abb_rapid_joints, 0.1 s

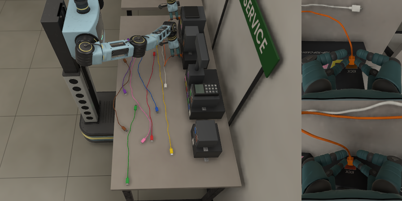R joints 78 -15 -101 39 70 -75 -29, 566 60 39, 27 -14 -95, 4 99 -14, 17, tips 19 -17 109, 19 17 109, -19 9 127, -19 -17 131. L joints 90 55 -96 88 82 -74 -56, 567 312 135, 24 2 -97, -1 100 1, 17, tips 19 17 109, 19 -16 109, -19 -13 129, -19 14 130. Torso joints 742. Base. Camera 348 -1064 1270, 2 53 -85, 100 -4 1
T_ROB_R: MoveAbsJ [77.7,-15.3,-100.6,38.9,70.0,-74.9,-28.6], vmax, fine, tool0;
T_ROB_R: g_MoveTo 17.4;
T_ROB_R: Set_thumb [18.6,-16.6,109.2];
T_ROB_R: Set_index [18.6,17.0,109.1];
T_ROB_R: Set_middle [-18.6,9.2,127.3];
T_ROB_R: Set_ring [-18.6,-17.5,130.7];
T_ROB_L: MoveAbsJ [90.2,55.4,-95.8,87.8,82.0,-73.6,-55.7], vmax, fine, tool0;
T_ROB_L: g_MoveTo 16.8;
T_ROB_L: Set_thumb [18.6,16.6,109.3];
T_ROB_L: Set_index [18.6,-16.4,109.3];
T_ROB_L: Set_middle [-18.6,-13.1,129.4];
T_ROB_L: Set_ring [-18.6,13.6,129.8];
Set_torso [742.1];
Set_base [0.0,0.0,0.0];

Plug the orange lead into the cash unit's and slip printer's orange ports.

T_ROB_R: MoveAbsJ [76.7,-18.0,-100.3,32.2,70.3,-73.6,-32.3], vmax, fine, tool0;
T_ROB_R: g_MoveTo 17.7;
T_ROB_R: Set_thumb [18.6,-16.8,109.3];
T_ROB_R: Set_index [18.6,16.9,109.2];
T_ROB_R: Set_middle [-18.6,-2.7,121.5];
T_ROB_R: Set_ring [-18.6,-2.6,125.1];
T_ROB_L: MoveAbsJ [90.7,53.5,-97.3,84.9,82.8,-72.4,-56.6], vmax, fine, tool0;
T_ROB_L: g_MoveTo 17.0;
T_ROB_L: Set_index [18.6,-16.4,109.4];
T_ROB_L: Set_middle [-18.6,0.1,123.7];
T_ROB_L: Set_ring [-18.6,0.0,124.0];
Set_base [0.3,0.1,0.0];
